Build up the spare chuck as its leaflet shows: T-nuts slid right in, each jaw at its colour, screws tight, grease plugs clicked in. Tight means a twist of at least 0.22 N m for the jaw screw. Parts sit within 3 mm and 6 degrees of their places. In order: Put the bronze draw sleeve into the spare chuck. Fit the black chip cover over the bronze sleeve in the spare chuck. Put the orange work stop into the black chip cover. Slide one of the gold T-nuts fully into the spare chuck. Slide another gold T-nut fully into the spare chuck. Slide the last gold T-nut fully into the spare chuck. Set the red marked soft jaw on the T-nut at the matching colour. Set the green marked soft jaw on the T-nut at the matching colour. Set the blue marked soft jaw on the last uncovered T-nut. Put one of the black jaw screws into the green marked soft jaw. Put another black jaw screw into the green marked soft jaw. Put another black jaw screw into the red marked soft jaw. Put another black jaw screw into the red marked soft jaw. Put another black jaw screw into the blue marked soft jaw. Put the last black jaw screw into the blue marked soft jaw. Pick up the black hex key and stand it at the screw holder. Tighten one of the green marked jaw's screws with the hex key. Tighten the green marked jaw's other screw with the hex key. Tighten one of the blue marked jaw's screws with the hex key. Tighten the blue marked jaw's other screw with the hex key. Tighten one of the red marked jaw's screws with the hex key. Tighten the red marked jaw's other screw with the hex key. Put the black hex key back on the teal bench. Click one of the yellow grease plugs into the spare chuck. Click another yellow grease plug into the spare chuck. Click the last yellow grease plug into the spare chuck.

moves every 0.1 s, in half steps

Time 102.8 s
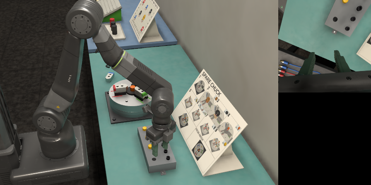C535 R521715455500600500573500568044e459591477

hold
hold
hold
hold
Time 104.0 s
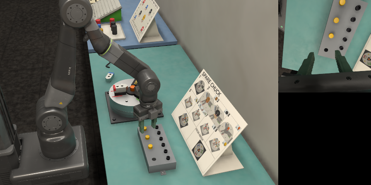C535 R508717491500600499585501553048e450587489

R459506619503518499500
R457506618502518501500
R456506620502518501500
R458506621502518501500
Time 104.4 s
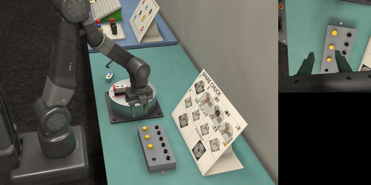C535 R499719516500600499591500541048e445587498

R458506621502518501500
R459506619502518501500
R459506619502518501500
R459506619502518501500
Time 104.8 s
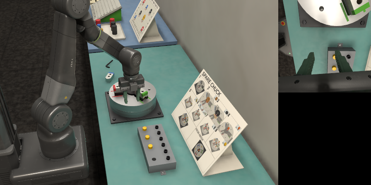C535 R491720542501600499596500528048e442589509

R458506621502518501500
R458504621502518501500
R459506619502518501500
R459506619502518501500
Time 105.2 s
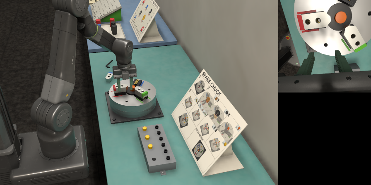C535 R482721568501600499599500515048e439593522

R459506619502518501500
R459506619502518501500
R459506619502516501500
R461504620502516501500
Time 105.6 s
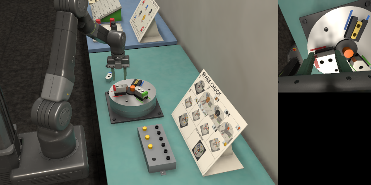C535 R473723595501600499600499502048e436600537

R461504620502518501500
R459506619502518501500
R457506617502518501500
R459506617502518501500
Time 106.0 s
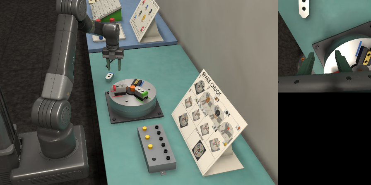C535 R464724621500600499599500489048e432610551

R459508617502518501500
R460514615502518501500
R464534602502516501500
R469554587502512501500
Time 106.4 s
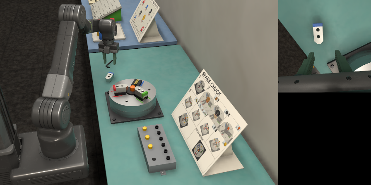C535 R456730645500600499597500476048e429625566

R478574560502508501500
R486582535502506501500
R495568515
R499546504
